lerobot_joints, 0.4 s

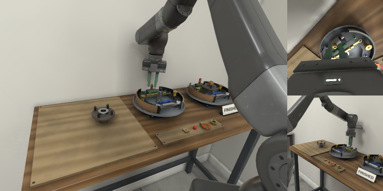R joints -33 55 60 0 65 32, 627 285 82, 0 0 -100, 1 -100 0, 20. Torso joints 495. Base. Camera -142 242 386, 90 9 -43, 15 -99 9
{"j1.pos": -32.6, "j2.pos": 55.0, "j3.pos": 59.7, "j4.pos": 0.0, "j5.pos": 65.2, "j6.pos": 31.7, "grip.pos": 19, "t1.pos": 494.8, "forward.pos": 0.0, "left.pos": 0.0, "turn_left.pos": 0.0}

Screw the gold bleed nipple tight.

{"j1.pos": -32.5, "j2.pos": 55.0, "j3.pos": 59.8, "j4.pos": 0.0, "j5.pos": 64.9, "j6.pos": -19.5, "grip.pos": 19, "t1.pos": 494.7, "forward.pos": 0.1, "left.pos": -0.1, "turn_left.pos": 0.0}
